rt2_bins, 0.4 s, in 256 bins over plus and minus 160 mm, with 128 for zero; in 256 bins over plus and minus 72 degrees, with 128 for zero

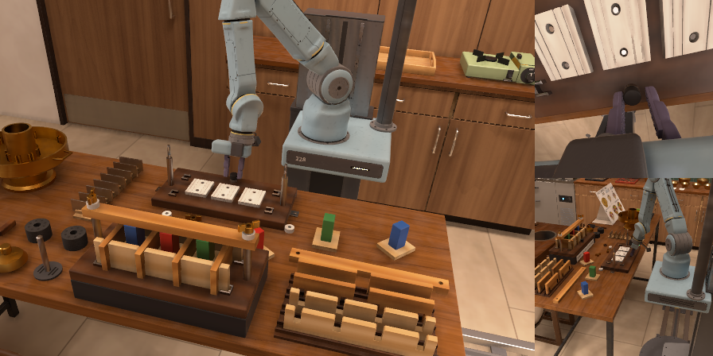R 351 -198 48, 29 0 -96, 1 -100 0, 28. Base. Camera 1417 124 704, -84 -19 -51, -24 97 5

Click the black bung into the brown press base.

0 128 129 138 128 128 128 130 128 128 128
